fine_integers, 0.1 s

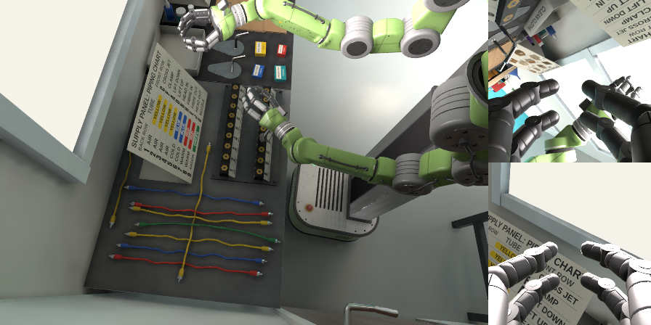R 728 -61 1116, 82 55 -13, 56 -77 30, 22, tips 18 -19 147, 18 19 146, -18 19 147, -18 -19 147. L 514 1 976, 75 -67 1, 54 61 57, 21, tips 18 19 147, 18 -18 147, -18 -18 147, -18 19 147. Base. Camera 454 575 1776, 5 -39 -92, -98 -19 3
72827,-6055,111578,-20051,-9730,-19409,2178,1842,-1873,14674,1842,1906,14645,-1842,1895,14660,-1842,-1892,14662,51419,89,97566,9722,12270,-909,2149,1842,1901,14670,1842,-1848,14682,-1842,-1849,14682,-1842,1881,14660,0,0,0

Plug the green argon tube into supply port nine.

72821,-6034,111583,-20055,-9742,-19413,2183,1842,-1868,14708,1842,1865,14654,-1842,1865,14654,-1842,-1862,14660,51419,115,97557,9714,12264,-915,2182,1843,1889,14701,1842,-1874,14691,-1842,-1875,14691,-1842,1868,14691,3596,528,1130
